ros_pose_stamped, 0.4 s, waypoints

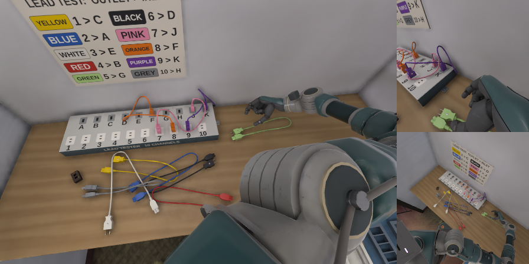R 271 -536 83, 21 64 -74, 95 -32 -2, 31, tips 15 15 124, 15 79 125, 6 43 74, -10 41 66, -21 39 60. Base. Head -45 57. Camera 100 -56 694, 38 -38 -84, -71 -71 0
pose: {position: {x: 0.2715, y: -0.5360, z: 0.0830}, orientation: {x: -0.761, y: -0.540, z: -0.288, w: 0.215}}
gripper: {position: 0.0314}
thumb: {thumb_x: 0.0149, thumb_y: 0.0147, thumb_z: 0.1240}
index: {index_x: 0.0149, index_y: 0.0790, index_z: 0.1251}
middle: {middle_x: 0.0063, middle_y: 0.0433, middle_z: 0.0744}
ring: {ring_x: -0.0100, ring_y: 0.0405, ring_z: 0.0660}
little: {little_x: -0.0212, little_y: 0.0387, little_z: 0.0600}
base: {forward: 0.0000, left: 0.0000, turn_left: 0.000}
head: {pan: -0.783, tilt: 1.001}

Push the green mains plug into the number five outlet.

pose: {position: {x: 0.2693, y: -0.5532, z: 0.0570}, orientation: {x: -0.754, y: -0.533, z: -0.317, w: 0.217}}
gripper: {position: 0.0319}
thumb: {thumb_x: 0.0150, thumb_y: 0.0153, thumb_z: 0.1240}
index: {index_x: 0.0149, index_y: 0.0794, index_z: 0.1251}
middle: {middle_x: 0.0063, middle_y: 0.0433, middle_z: 0.0745}
ring: {ring_x: -0.0101, ring_y: 0.0406, ring_z: 0.0657}
little: {little_x: -0.0209, little_y: 0.0386, little_z: 0.0600}
